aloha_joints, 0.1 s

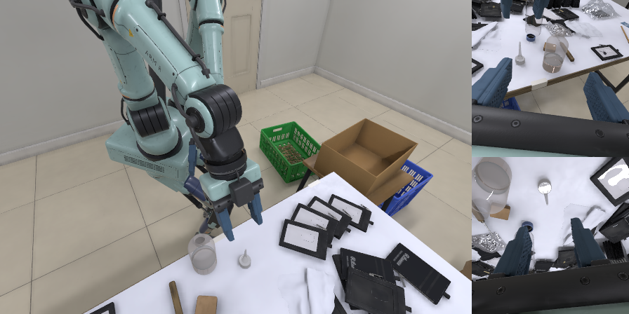R joints 49 -11 17 110 -13 41 19, 265 -450 151, 26 -21 -94, 73 69 5, 52. L joints -74 37 -19 127 157 43 4, 164 -314 140, 23 -93 -30, -97 -24 0, 94. Torso joints 201. Camera 302 -672 535, -16 71 -68, 97 23 0
[-1.299, 0.640, -0.331, 2.218, 2.736, 0.745, 0.062, 1.00, 0.859, -0.187, 0.303, 1.926, -0.229, 0.721, 0.338, 0.56, 0.201]

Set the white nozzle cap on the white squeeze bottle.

[-1.321, 0.777, -0.308, 2.109, 2.813, 0.765, 0.054, 1.00, 0.825, -0.171, 0.274, 1.949, -0.259, 0.688, 0.143, 0.56, 0.201]
